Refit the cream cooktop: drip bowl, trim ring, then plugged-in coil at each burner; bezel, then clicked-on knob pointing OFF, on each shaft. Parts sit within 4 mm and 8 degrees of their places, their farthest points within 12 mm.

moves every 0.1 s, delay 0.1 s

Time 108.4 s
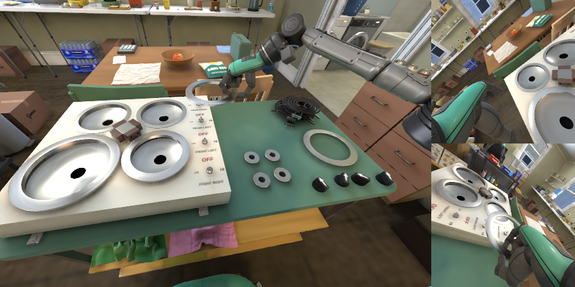C546 R516566367489599502402489516007t518532606i518562609m506545563r489543556l478542551e591531295 L387542313500600499518499402096t515512623i521394624m504394625r487393622l472396602e372532216 E490533

R500499499 B500517500
B500527500
B500536500
B500543500
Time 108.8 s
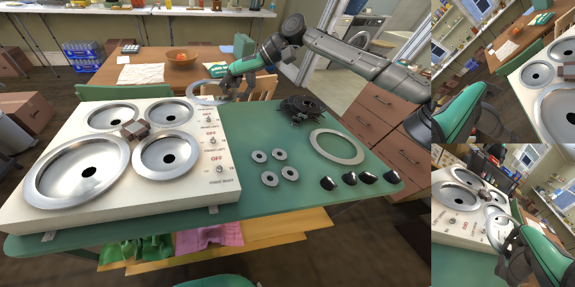C546 R516566366489599502402489516007t518532606i518562609m506545563r489543556l478542551e592531296 L387542313499600499518499402096t515512623i521394624m504394625r487393622l472396602e373532216 E490533

B500548500
B500553501
B500558501
B500561500
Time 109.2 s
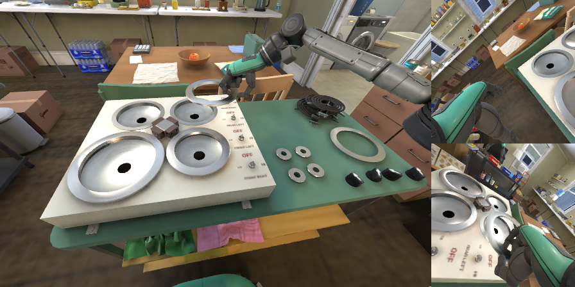C546 R516566366489599502402489516007t518532606i518562609m506545563r489543556l478542551e593531296 L387542313500600499518500402096t515512623i521394624m504394625r487393622l472396602e375532217 E490533

Rt500507499i503487491 B500563500
B500563500
B500561500
B500558500
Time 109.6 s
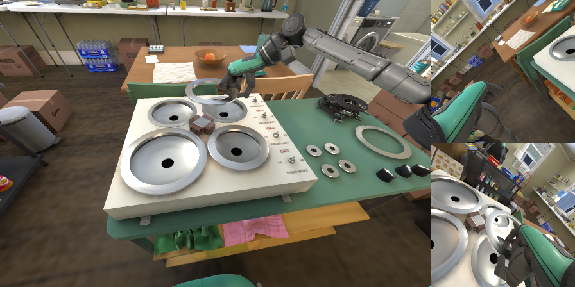C546 R517566367489599502402489516007t518531607i518561608m506545563r489543556l478542551e594531296 L387542313500600499518500402096t515512623i521394624m504394625r487393622l472396602e376532217 E490533

B500554501
B500549501
B500542500
B500535500
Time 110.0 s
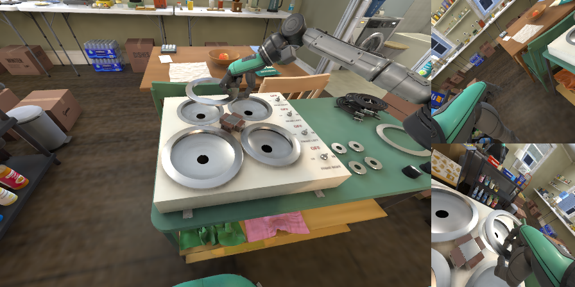C546 R517566367490599502402489516008t518530607i518561608m506545563r489543556l478542551e594531296 L387542313500600500518499402096t515512623i521394624m504394625r487393622l472396602e375532217 E490533

Rt499509496 B500527500
B500519500
B500509500
hold
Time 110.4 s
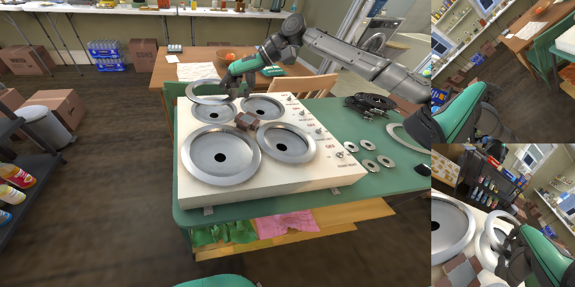C546 R517566367490599502402489516007t518531606i518561608m506545563r489543556l478542551e592531296 L387542313500600500518500402096t515512623i521394624m504394625r487393622l472396602e373532216 E490533

hold
R505509501500500499500t500508498
R505518502500500497500
R505525503499500496500
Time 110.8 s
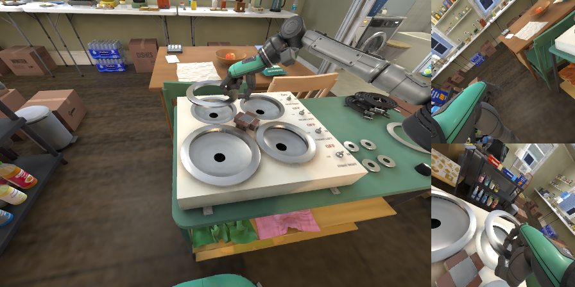C546 R517569367491600502402491516007t518531607i518561608m506545563r489543556l478542551e590531295 L387542313500600499518500402096t515512623i521394624m504394625r487393622l472396602e372532216 E490533

R505527503499500496500
R504523501499500497500t500507498i502489492
R502517500500500498500
R500512499500500498500
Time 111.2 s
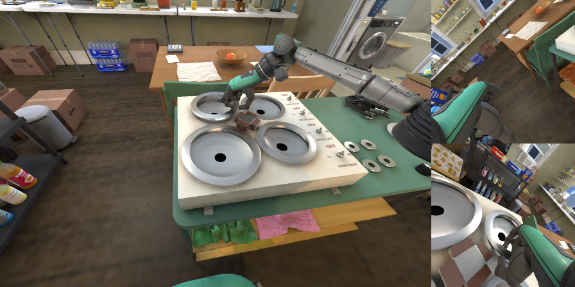C546 R520579368496600500401496517007t518531607i518561608m506545563r489543556l478542551e590535296 L387542313500600499518499402096t515512623i521394624m504394625r487393622l472396602e372532216 E490533

R500509499500500498500
R500505500
hold
hold
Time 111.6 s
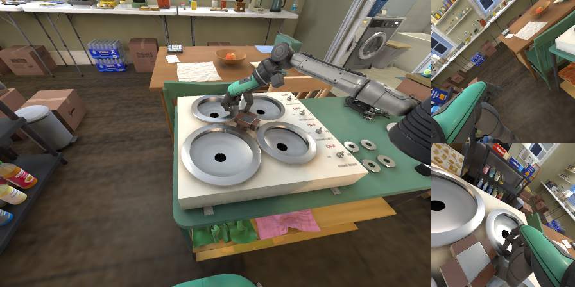C546 R520583368498600500401498517008t518530607i518561607m506545563r489543556l478542551e589536296 L387542313500600499518500402096t515512623i521394624m504394625r487393622l472396602e372532216 E490533

R499499498
R498499496
hold
hold
R500500499
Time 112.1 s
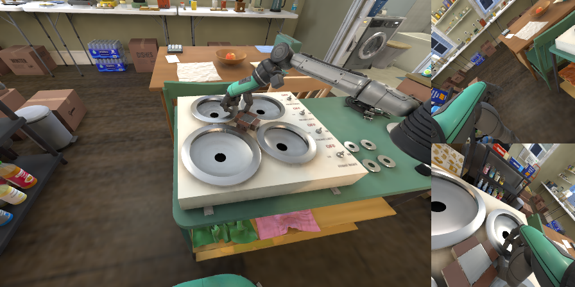C546 R519583367498600501401498517008t518530607i518561607m506545563r489543556l478542551e590536296 L387542313500600499518499402096t515512623i521394624m504394625r487393622l472396602e372532216 E490533

hold
Rt500506497i502492495
Rt500502499i501497498
Rt500499500i500501500
Rt500498500
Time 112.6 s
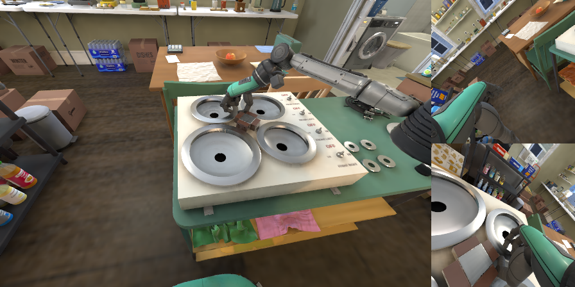C546 R519583367498600501401498517008t518530607i518562608m506545563r489543556l478542551e590536296 L387542313500600499518500402096t515512623i521394624m504394625r487393622l472396602e372532216 E490533

Rt500497500i500502500
Rt500497501i500502500
Rt500494501i499506500m500500502r500499501l500499501
Rt499492500i499507500m500499505r500500503
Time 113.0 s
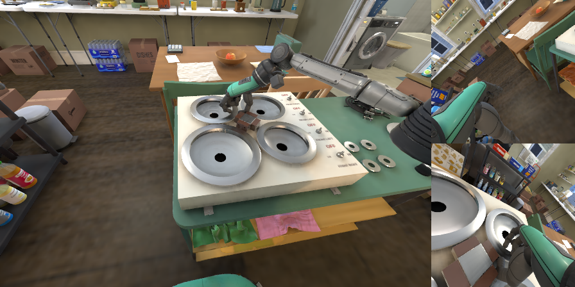C546 R519583367498600501401498517012t518527607i518564608m506545563r489543556l478542551e590536296 L387542313500600499518499402096t515512623i521394624m504394625r487393622l472396602e372532216 E490533

Rt499492499m500500506r500498506l500499504
Rt499494499m500500506r500499503l501498505
R500498500t500498499m500500506r501497504l501499506
R500492500t500503500m500499505r500499505e499493502
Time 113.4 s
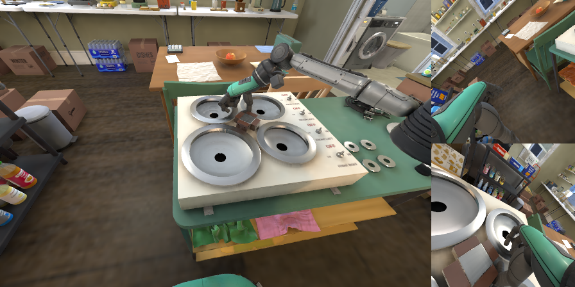C546 R519583367498600500401498517024t516519607i517571608m506544570r490541561l478539555e590536296 L387542313500600499518499402096t515512623i521394624m504394625r487393622l472396602e372532216 E490533

R500485499l501500503
R505480498500499499500r500500502
R512478496500498499500r500500501
R525480491500496500500l500500501
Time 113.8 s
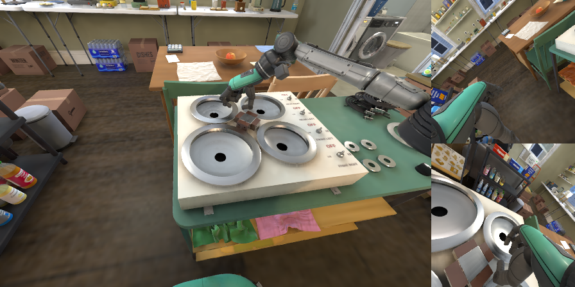C546 R521576366499600500401499516020t516522607i517571608m506543574r490540565l479539559e590533296 L387542313500600499518499402096t515512623i521394624m504394625r487393622l472396602e372532216 E490533

R537485487500494500500
R544491484500493500500
R547495483500493499500e525498480
R548498483500492499500e523498480
